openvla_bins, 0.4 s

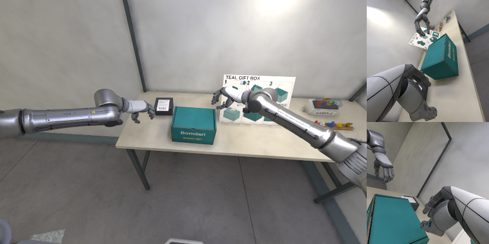R 171 -90 771, -41 42 81, -58 -81 12, 16, tips 16 34 134, 25 66 136, 7 67 135, -12 66 132. L -202 -15 781, -2 50 87, -86 44 -27, 53, tips 13 -16 134, 25 -85 135, 7 -85 136, -12 -86 131. Base. Head 5 46. Camera 1538, 0 -69 -72

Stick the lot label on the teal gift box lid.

130 128 153 156 110 110 9 128 135 126 128 123 127 128 126 127 128 128 128 134 121 162 174 158 197 132 128 128 128 128 128 128 128 128 128 128 128 128 128 128 128 128 128
